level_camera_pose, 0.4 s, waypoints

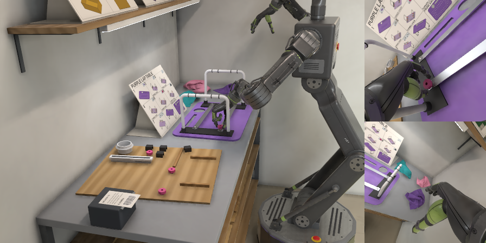R 447 332 2209, 1 100 0, -90 1 43, 96, tips 15 -12 123, 21 106 124, 4 106 125, -13 107 122, -28 104 102. L 153 700 1708, -4 99 -14, 95 0 -31, 13, tips 1 -27 125, 28 -66 126, 6 -45 70, -10 -41 62, -21 -40 56. Base. Camera 742, -2 36 93, 100 5 0
R612583802501600500410501543096t500500500i500500500m500500500r500500500l500500500 L538675677496599486595500469013t500500500i500500500m500500500r500500500l500500500 B500500500

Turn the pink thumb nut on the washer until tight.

L538675677496599486595500469000t514493498i488507498r500500499
